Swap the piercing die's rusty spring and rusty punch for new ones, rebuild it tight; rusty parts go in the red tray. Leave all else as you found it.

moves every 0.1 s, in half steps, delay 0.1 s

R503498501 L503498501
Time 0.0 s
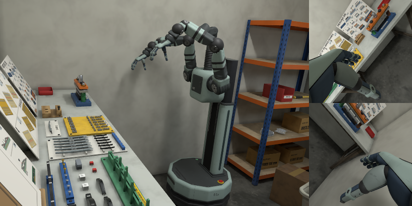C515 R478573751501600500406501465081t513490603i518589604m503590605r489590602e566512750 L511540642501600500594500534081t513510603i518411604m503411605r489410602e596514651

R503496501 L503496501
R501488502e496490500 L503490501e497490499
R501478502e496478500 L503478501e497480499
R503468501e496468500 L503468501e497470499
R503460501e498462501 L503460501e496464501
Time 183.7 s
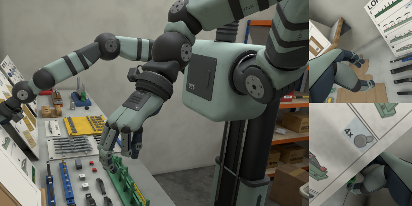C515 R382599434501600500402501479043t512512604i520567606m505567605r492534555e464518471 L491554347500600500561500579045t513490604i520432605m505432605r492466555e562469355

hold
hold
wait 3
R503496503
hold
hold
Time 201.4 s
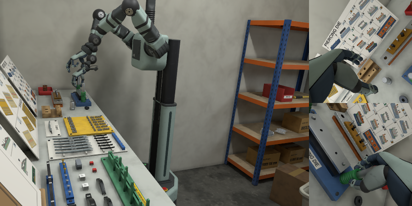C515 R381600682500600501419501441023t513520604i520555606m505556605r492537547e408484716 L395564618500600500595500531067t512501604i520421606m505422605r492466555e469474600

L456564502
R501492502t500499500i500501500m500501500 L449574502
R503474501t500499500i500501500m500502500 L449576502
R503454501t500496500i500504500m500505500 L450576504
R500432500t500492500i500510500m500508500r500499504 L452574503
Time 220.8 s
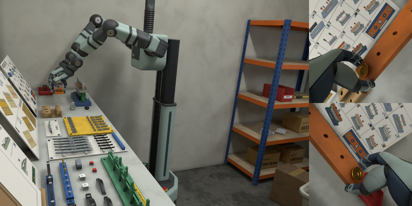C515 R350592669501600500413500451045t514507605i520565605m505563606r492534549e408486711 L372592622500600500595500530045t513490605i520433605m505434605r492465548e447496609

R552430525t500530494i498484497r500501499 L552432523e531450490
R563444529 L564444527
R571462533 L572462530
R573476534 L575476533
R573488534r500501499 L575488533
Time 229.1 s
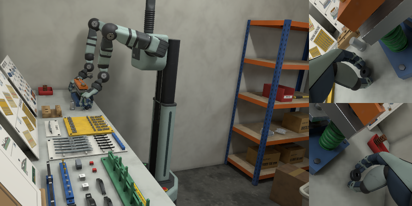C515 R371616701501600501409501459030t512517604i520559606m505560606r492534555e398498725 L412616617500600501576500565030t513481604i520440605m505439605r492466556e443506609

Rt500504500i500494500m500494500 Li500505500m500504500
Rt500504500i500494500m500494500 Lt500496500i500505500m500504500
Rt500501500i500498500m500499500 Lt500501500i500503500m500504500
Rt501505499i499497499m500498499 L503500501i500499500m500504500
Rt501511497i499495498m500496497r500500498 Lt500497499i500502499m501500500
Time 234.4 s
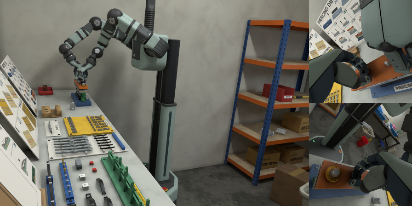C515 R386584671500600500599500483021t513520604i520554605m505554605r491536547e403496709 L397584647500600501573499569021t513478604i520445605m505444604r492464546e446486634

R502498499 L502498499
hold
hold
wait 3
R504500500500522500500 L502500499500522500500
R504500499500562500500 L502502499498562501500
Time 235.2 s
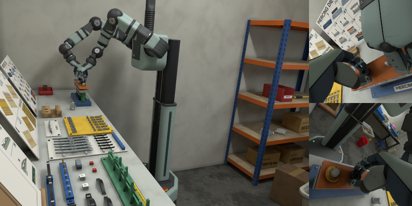C515 R386584671501600500598499481021t513520604i520554605m505554605r491536547e403497709 L396584647500600501574499567021t512478604i520445605m504444604r492464546e446486634

R502500499501590502500 L504500500498590501500
R502500499501600502500 L504500500501598502500
R502500499500602500500 L504500500503600501500
R500500500500600500500 L506500498501602502500
R500500500500600500500 L506502498501602502500
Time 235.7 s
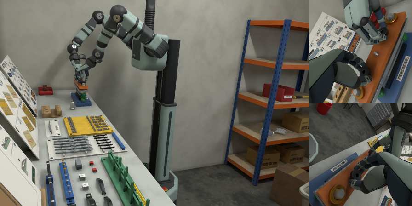C515 R386584671501600501551500414021t512520604i520554605m505554605r491536547e405486720 L397584647501600500600500491021t513478604i520444605m504444605r492464546e453483614

R501500502498600501500 L506502498500602500500i499508497
R501500502499600503500 L504500500500602500500
R499500503501600502500 L504502499500602500500
R500500504500600500500 L506502498500602500500
R500500504500600500500 L506502498500602500500
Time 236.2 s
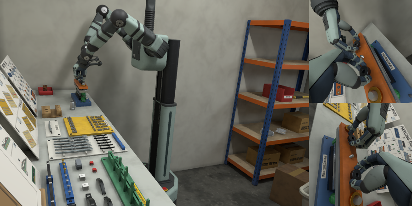C515 R386585671501600500452500412021t513521604i521554605m505555605r491536547e414474722 L397585647500600500542500409021t513477604i520444605m504444605r492464546e455490601

R501502504501600502500 L506502498500600500500
R501502504501600502500t501511498i498491498 L507502497498600501500
R501500504500600500500 L507504495498600501500
R501502504502590499500 L505502496497592499500
R501502504503556501500 L506502498497554499500
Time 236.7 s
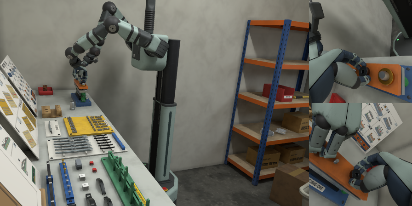C515 R386584671501600499403501476021t514521604i521555606m505554605r491536547e427472701 L397585647499600501461501408021t511477604i520444605m504443605r492464546e446497611

L506502498499518498500
Rt499513497m500496499
hold
R503498501500500500500 L503498501500500500500
Lt504490498i499508498m501507498
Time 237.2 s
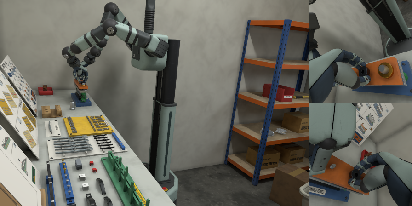C515 R386584671500600499400500493021t514521604i520554606m505554605r491536547e431473695 L397585647499600502446501416021t511477604i520445605m504443605r492464546e443501615

hold
hold
R503498501500500500500 L503498501500500500500
hold
hold
Rt498513497m500495498
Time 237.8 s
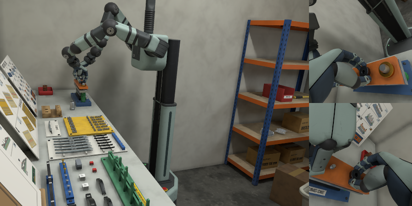C515 R386584671499600499400499493021t514521604i520554606m505554605r491536547e431473695 L397585647499600503445502417021t512478604i520445605m505443605r492464546e443501615

Rt498512497i499493497 Lt503490497i499507498m500505498
R503500501502498499500t499505499i499497499m500498499 L504500499497496499500t501495499i500503499m500502499
R501502504t501500500i500501500m500501500e484506508 L506502498495492498500t500501500i500499500m500499500
R501502504502492499500t500499500e471506520 L507502497495488498500
R503502501502482499500i500501500m500501500e471504526 L506502498497480497500
R502502499502458499500t499499500m500501500 L502500499499458498500t501501500i500499500m500500499
R502502499501432497500t500498500i500501500m500502500 L501500502500430500500t500502500i500497500m500499500
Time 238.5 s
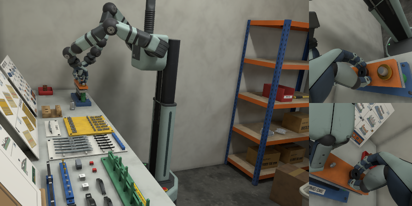C515 R386585671499600500401499486024t514519605i521556606m505555605r491536547e427473698 L397585646500600501452500412024t511479604i520444605m505441605r492464546e444500614

R502500499502416499500t500495500i499506500m500506500r500499501 L501498502500414500500t500504500i500496500m500497500
R504498499500414500500t499496500i499508499m500506500r500499504 L503498503500412500500
R502498499500412500500t499498500i499505499 L501498504502414499500i500498500
R502498499500406500500t499501500i500501500r501499505 L501498504502408499500t500502500r500501501
R502498499499398498500i500499500r501499505 L501498502500398500500t501501500i500499500m500501500r500501504
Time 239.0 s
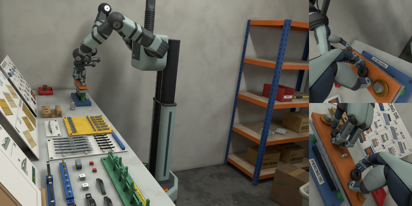C515 R386585671500600501442501418035t513515605i520564605m506562606r491535550e413475724 L397585647501600501532501405032t512483604i520440605m505437605r492464546e454490602

R502498499499392498500 L501498502500394500500r500501504e518476495
R503500501500392500500i500499500 L501496502500394500500i500499500r500501505
R504500500500396500500r500500501 L500498500500396500500r500501505
R504498500500400500500 L500498500500400500500
R503498501500402500500 L501498502500402500500r500501503
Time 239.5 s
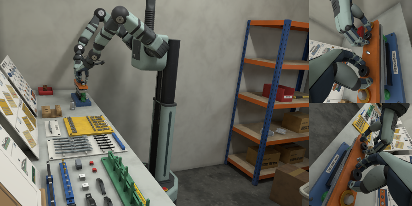C515 R386585671500600500535500406033t513516605i520562605m506562606r492534555e405484725 L398585647501600501596499474032t512483604i520438605m505438605r492466553e455483610

R503500501500402500500 L499498503500402500500
R504500500500400500500 L498498501500400500500
R506500500502398499500 L500498500499396498500e465526599
R504500500502416499500 L502500499499412498500e470536567
R504498500502456499500 L504500500500452500500
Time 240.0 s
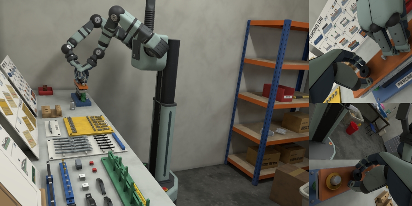C515 R386585671500600500596500472033t513516605i520562605m506562606r492534555e403495711 L397585647500600501580499560032t512483604i520438605m505438605r492467555e447485634

hold
hold
hold
L502500499
hold
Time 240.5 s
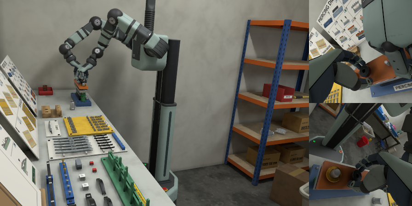C515 R386585672500600500599500483033t513516605i520562605m506562606r492534555e403496710 L397585647500600501571499570032t512483604i520438605m505438605r492467555e446486635

L501502497
hold
L502500499
hold
hold
Rt500501500i500498500m500498500 Lt500499500m500501500
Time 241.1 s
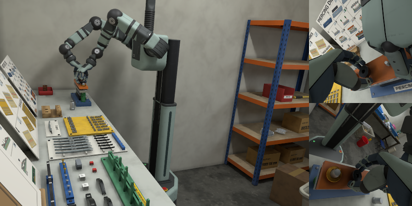C515 R386585672500600500599500483033t513516605i520562605m506562606r492534555e403496710 L397585647500600501571499570032t512483604i520438605m505438605r492467555e446487635

Rt500505500i500495500m500494500 Lt500495500i500504500m500505500
Ri500495500
Rt500505500i500495500m500494500 Lt500496500i500504500m500505500
Rt500499500i500495500m500494500 Lt500501500i500504500m500505500
Ri500495500m500499500 Li500504500m500505500
Ri500494500 Li500504500m501500500
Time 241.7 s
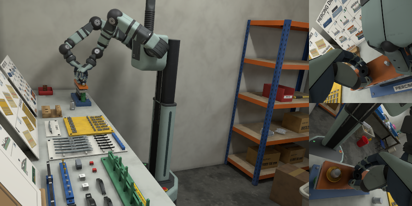C515 R386585672500600500599500483024t513519605i520555606m506556606r492534555e403496710 L397585647500600501571499570025t512481605i520443605m505444606r492467555e446487635

Rt500506499i500499499m500496498 Lt500497500i499500500m500502499
Rt500511498i499496498m500493498r500500498 Lt501491498i499502499m500504498r500500499
Rt500512498 Lt501489498i499503499m500505498r500500497
R502500499500504500500t500510498i499495499r500500497 L504498500500504500500t501491498
R502500499500540500500t500509498 L503498501500542500500i500504499m500506498
R502498499498584501500r500500498 L503500501500584500500i499505499r500500498
R502498499500602500500t501510498m499493497r500500498 L504498500501600502500t500491498r500500498e528486395
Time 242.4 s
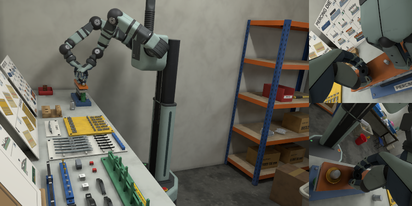C515 R386585671501600500596500471021t513521604i520554605m506555606r492534552e403495712 L397585647501600501580499560022t513479604i520444605m505445605r492467553e447485632

R502500499500600500500t501511497i499494498m499492496r500500498 L504498500501600502500
R500500500501598502500t501513497i499493498m499491496r500500498 L504500500501598502500t499491498i500507498m500507498r500500498
R500498500501596502500r500500498 L504498500501596502500t499490497m500507497r500500498
R498498501500598500500r500501498 L504498500500598500500t499489497r500500498
R499498503498604501500 L504500500500606500500m499508497r500499498
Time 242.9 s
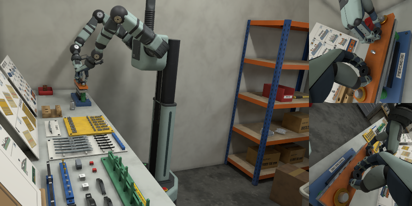C515 R386585671501600501526500404021t513521604i520554605m506555605r492534549e407481727 L397585647500600500594500465021t513478604i520444605m506445606r492466549e456486603

R499498503499608503500e521470505 L506500500501610502500t500490498
R500498504501608502500r499501499 L506498500501610502500
R500498504500604500500e531476452 L506498500500606500500
R500500504500596500500e520492452 L507500497497598499500r500499499
R500498504501592502500e510504449 L507500497497592499500
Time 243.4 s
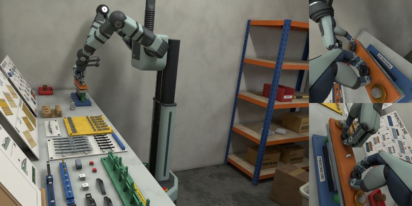C515 R386585671501600500442501419021t513521604i520554606m506555605r491535547e413475723 L397585647499600501532501405021t512478604i520444605m505444606r492466548e453492602

R500498506501590502500t500509498i499494498m499493498r500501499 L506500498497590499500
R501500504501588502500t499509498 L506500498499590498500
R501498504503578501500t498511497 L507500495499578498500
R503498503503546501500t498513497 L507498497497544499500
Rm500493497 L506498498
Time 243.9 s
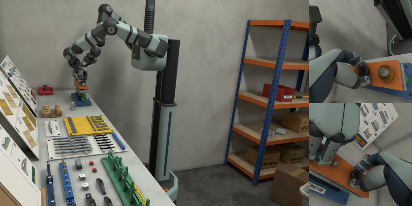C515 R385585671500600500400500490021t513520605i521554605m505554606r491536546e421476702 L397585647499600502449501414021t511478604i521444605m504444606r492465547e443501615

R501498504500502500500
hold
hold
R503498501500500500500 L504498500500500500500
Lt503490497i498506498m501509496r500499500
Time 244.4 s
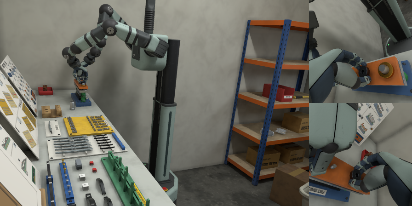C515 R385585671500600500400500493021t513520605i521553605m505554605r491536546e421476702 L397585647499600501447501415021t511478604i521445605m504444606r492465547e443501615

hold
R503498501 L504498499
Rt500510498i499496499m500495499 Lt502492498i499505499m500506498
Rt500503499i500499499m500498499 L505498496497498499500t500497500i500502500m500502500
R503500503502496499500t500499500i500501500m500501500 L507498495497494497500t499500500i501500500m500499500
R503500503502488499500 L505498496497488497500t500501500i500499500
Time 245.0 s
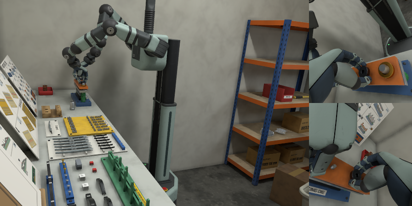C515 R385585671500600500400500493022t513520605i521554605m505554606r491536546e421476702 L397585647499600501447501415023t511479604i520444605m505444606r492464547e443501615

R503498503500478500500t500499500i500501500m500501500 L503500497499476498500m500500499
R503498501500450500500i500501500m500501500e480492544 L504498499499450498500t501501500i500499500m500500499
R504500499500424500500t499497500i500503500m500503500e481486557 L503498501499424498500t500503500i500497500m500498500
R504498499500414500500t500496500i499507500m500507500r500499502 L503498501499412498500i500496500m500497500
R504498499500414500500t500498500i499507500m500506500r500498505 L503498501499410498500t500503500i500497500
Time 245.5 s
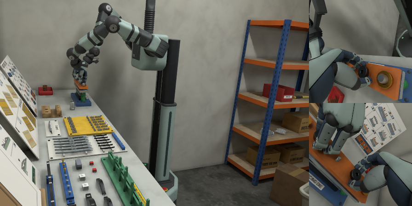C515 R386585671500600501413501451028t513517605i521558605m505557606r491536546e419474710 L397585647500600501488501401028t512481604i520441605m505440606r492464547e447496609

R502498499500412500500i499504500r500498506 L501498502500410500500i500499500m500499500
R501498502499404498500t500501500i499500500r501498505 L500498504502406499500
R503498501499396498500i500499500r501499504 L501498502502398499500m500499500r500502503
R504498499498392501500 L501498502500394500500t501500500i500499500r500502505
R504500499500392500500r500500502 L500498500500394500500r500502506e499478526
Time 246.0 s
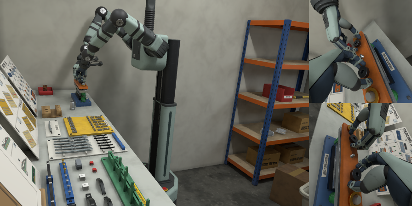C515 R386585671500600501483501401034t513516605i520562605m505562606r492533554e409478731 L397585647501600501570500429032t512483604i520439605m505438606r492465548e456488601

R502500499500396500500 L500498500500398500500r500501505
R502500499500400500500 L500498500500400500500
R504498500500404500500 L499498503500402500500r500500502
R505498502502404499500 L499498503500402500500
R505500502502400499500 L500498500499400498500
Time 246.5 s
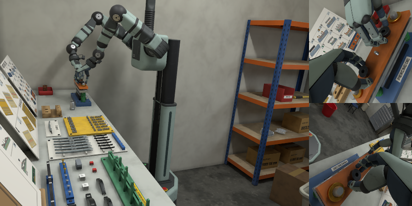C515 R386585671500600500577500436033t513516605i520562605m505562606r492533555e403489721 L397585647500600501597499524033t512483604i520439605m505438606r492466555e450482622

R506500500502398499500 L500498500499396498500e465532593
R506498500502426499500 L502498499498422501500
R504498499500468500500 L504500500498464501500e485522523
R504498500500494500500 L504500500
hold
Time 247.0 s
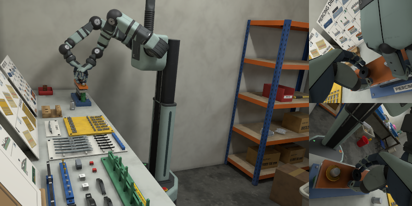C515 R386585671500600500599500484033t513516605i520562605m505562606r492533555e403495710 L396585647500600500571500570033t512483604i520439605m505438606r492466555e445487635

hold
hold
R502500499
hold
L503498501
hold
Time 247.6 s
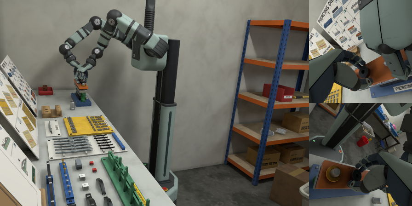C515 R386585671500600500599500483033t513516605i520562605m505562606r492533555e403495710 L396585647500600500571500570033t512483604i520439605m505438606r492466555e445487635

hold
Rt500501500i500499500m501499500 Lm500502499
Rt500505500i500496500m501495500 Lt500496500i500504500m500505499
Rt500506500i500495500m500494500 Lm500506499
Ri500495500m500494500 Lt500496500i500504500m500505500
Rt500500499i500495500m500494500 Lt500497500i500504500m500502500
Ri500495500m500494500 Lt500499500i500504500m500499500
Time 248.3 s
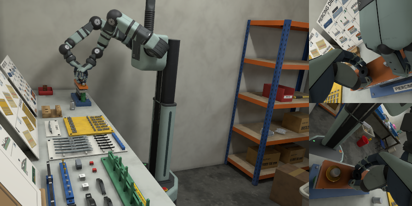C515 R386585671500600500599500483024t513520605i520557605m505556606r492533555e403495711 L396585647500600500571500570025t512480604i520443605m505443605r492466555e445487635

Rt500499500i500494500m500499500 Lt500502500i500504500
Rt500505499i500499499m500498498 Lt500499500i499500500m500501500
Rt501511499i499498499m500496498r500501498 Lt501494499i499502499m500504499r500500499
Rt501513498i499497499m500495498r500500497 Lr500500497
Rt501510498i499496499 L504498499500502500500i500503499
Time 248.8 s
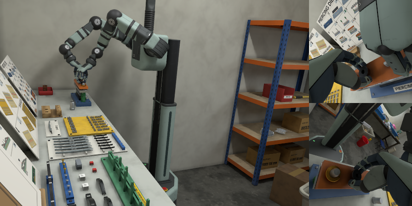C515 R386585671500600500599500483022t513520605i520555605m506555606r492534554e403495710 L396585647500600500571500570023t513479604i520444605m505443605r492466554e445487635

R504498499500532500500r500500498 L504498499500534500500t500494499m500504499
R504498499500578500500r500500498 L504500500500578500500t500493498i499504499r500500498
R504498499500600500500r500500498 L504498500501598502500t500492498r500500498
R502498499500600500500 L506498500501598502500t500491498i499504499m500504499r500500498
R502498499500596500500t501511498i499495499m499494498r500500498 L506498498501598502500t500490498i500505499m500505498r500500498
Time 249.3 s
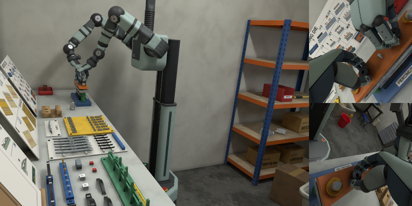C515 R386585671500600500575500433022t512520604i520555605m506555606r492534551e403490719 L397585647500600500598500522022t513478604i520444605m505443605r492466551e449484623

R502498499498596501500t502512497m499493497r500500498 L504498499500598500500t499489498i500506499m500506498r500500498
R500498500498598501500i499494498 L504498499500598500500r500499498
R501498502501602502500t502513497r500501498 L504500499501604502500t499490497
R501498502501606502500 L504500499503608501500e502536461
R501498502500606500500 L503500497501608502500
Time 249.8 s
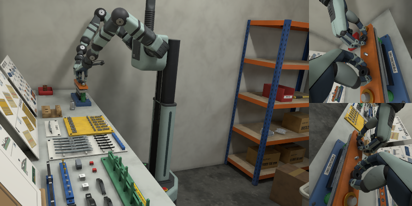C515 R386585671500600501491501400021t513521604i520555605m505555605r492534548e407481730 L397585647500600500576500435021t513478604i520445605m505443605r492465548e457487601

R501498502500604500500t501512497r500501499e524476456 L503500497500606500500r499499499
R501498502499598503500e517490450 L504500499500600500500
R501498502499592503500e519496433 L504500499498594501500
R501498502500588500500 L504500499498590501500
R501498502500588500500t500507498i499495498m500494498r500501500 L504500499500588500500
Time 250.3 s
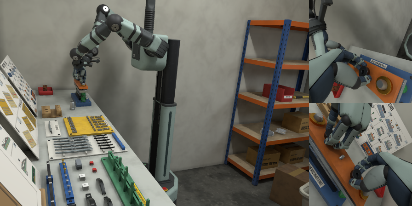C515 R386585671501600500411501454021t513521604i520555605m505555605r492535547e415475715 L397585647500600501484501401021t513477604i520445605m505443605r491464547e448496608

R503498501501584502500 L504500499500582500500
R503498501501554502500i499495499 L504500499498550501500
Rt500509498 L503500501498518501500
hold
hold
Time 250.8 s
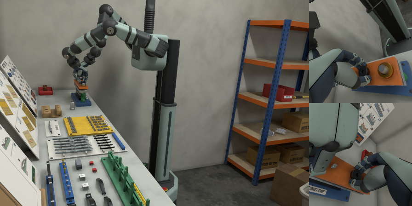C515 R386585671500600500400500492022t513521604i520555605m505555605r492536547e421476702 L397585647500600501446500416021t512477604i520445605m505443605r491464547e443501616

Rt500507499i499496499m500496499 L504498499500496500500t500494499i499504499m500504499
R503498501500498500500t500502500i500499500m500499500 Lt500498500i500501500m500502500
R503498501500490500500t500499500i500501500m500501500 L503500501500490500500t500501500i500499500m500499500
R503498501500478500500 L503500501500476500500
R503498501500452500500t500499500i500501500 L503498501500450500500i500499500m500499500
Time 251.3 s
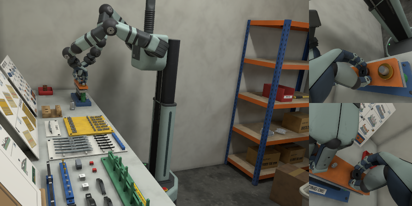C515 R386585671500600500401500484025t513519604i520557606m505556606r492536547e420475704 L397585647500600501455501411024t512479604i521444605m505441606r491464547e444500614

R503500501500426500500t500499500i500501500m500501500e480486559 L503498501500426500500t500501500i500499500m500499500
R503498501500414500500t500497500i500503500m500503500 L503498503500414500500t500503500i500497500m500497500
R504496499500412500500t500496500i500504500m500505500 L503498503502412499500t500504500i500496500m500497500e538478449
R502498499500412500500t500497500m500503500 L501496504502412499500t500502500
R500500500500404500500t500499500i500503500m500503500r500499504 L499498503500406500500t501501500i500497500r500501503
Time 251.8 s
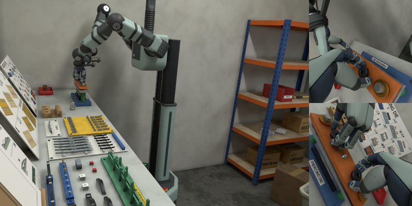C515 R386585671500600501433501426031t513516604i520560606m505560606r492536547e414474720 L397585647500600501522501402030t512482604i521440606m505438606r491464547e451494603

R503500501499396498500t500501500 L499498503500398500500r501502505
R503498501499392498500r500499504 L501498502500394500500t501501501r501502506e513482499
R503498501500392500500r500499504 L500498500500394500500i499500500r500501505
R502498499500396500500r500499504 L500498500500398500500
R504500499500402500500 L498496501500402500500r500500502
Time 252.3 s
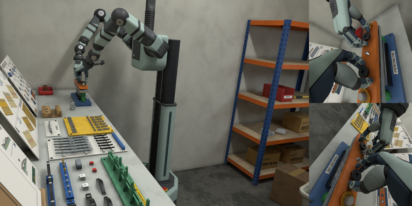C515 R386585671500600500523500403033t513517604i520562606m505562606r492535553e406482731 L397585647501600500592500461033t513483605i520438606m505438606r492467554e457487601

R505500502500402500500r500499502 L499498503500402500500
R503498503500402500500m500500499 L499498503500402500500
R503498503502400499500 L501498502500398500500
R504500500502398499500 L500498500499396498500
R506500500502426499500 L502500499500424500500
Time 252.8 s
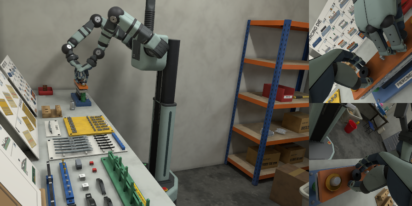C515 R386585671500600500595500470033t513517604i520562606m505562605r492533555e403494713 L396585647500600501581499558033t513483605i520438606m505438606r492467555e447485631

R506498498500470500500 L504500500500466500500
hold
R504498500
hold
hold
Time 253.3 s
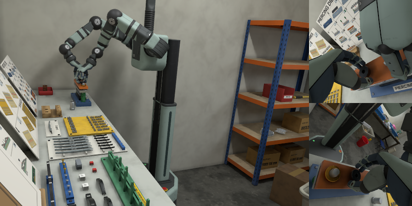C515 R386585671500600500599500483033t513517604i520562606m505562605r492533555e403495711 L397585647500600501572499570033t513483605i520438606m505438606r492467555e446487635

hold
R502500499
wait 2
Ri500498500 Lt500498500i500501500m500502500
Rt500504500i500495500m500497500 Lt500494500i500505500m500505500
Rt500505500i500494500m500496500 Li500506500m500506500
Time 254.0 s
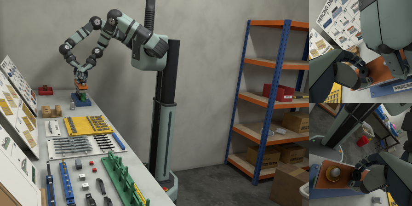C515 R386585671500600500599500483031t513517604i520560606m505561605r492533555e403496711 L396585647500600501572499570029t513481605i520440606m505440606r492467555e446487635

Ri500494500m500496500 Lt500494500i500506500m500506500
Rt500499500i500494500m500496500 Lt500499500i500506500
Ri500494500m500496501 Lt500495498i500502499m500502498
Ri500499500m500496501 Lt500489497i499504499m500504498r500499498
Ri499500499m500495500 Lt501485496i499505498m500506497r500500497
Rt500503500i499495499m500499499 L502498499i499506498
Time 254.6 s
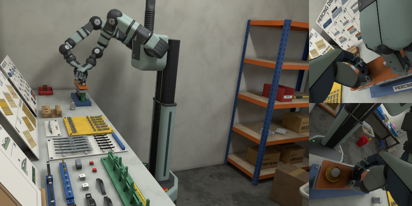C515 R386585671500600500599500483024t513518605i521555606m505555606r492533555e403496711 L396585647500600501572499570022t513478605i520444606m505443605r492466554e446487635

Rt500508499i499493499m500497498r500500499 Li499507498m500507498r500500498
Rt501512497i499491498m500495497r500500497 Lr500500498
R502500499500532500500t501513497i499491497m500493497 L502498499500532500500r500500498e505494468
R502500499500576500500i498491497 L502498499498578501500t500489497i499505499m500506498r500500498
R502498499500600500500i498491497m500494498r500500498 L504498499499600503500t500490497i500504499m500505498r500500498
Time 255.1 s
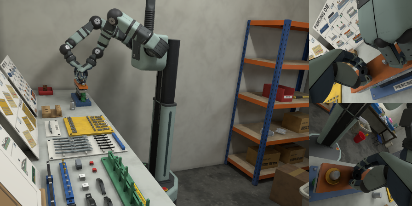C515 R386585671500600500594500466021t512520604i521553606m505554605r492533553e403495712 L396585648501600501583499556021t513477605i520445605m505443605r492466551e446486632

R500498500500602500500r500500498 L506498498501600502500t500489497r500499498
R500498500500598500500r500500498 L504498499501596502500t500487497i499505499m500506498r500499498
R500498500500596500500 L502498499501596502500t500486496i499506498e534522399
R498498501500598500500t503512497r500500498 L503498501501598502500i499507498r500499499
R499498503501604502500 L503498501501604502500
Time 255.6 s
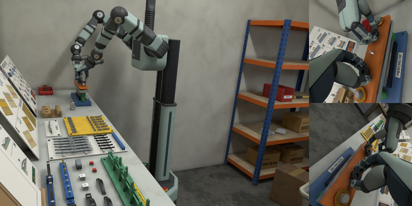C515 R386585671501600500530500405021t512520604i520553606m505554605r492533550e405484727 L397585647500600500595500469021t514477604i520444605m505443605r492465548e455485606

R499500503501608502500 L503498501500610500500m500507498r500499499
R500500504498606501500t503512497r500501499 L504498500500610500500
R500498504498604501500e523476459 L504500500501606502500
R501500504501598502500e516490453 L504500500501600502500
R501500504501592502500i498490497r500501499e518496435 L504498500500594500500
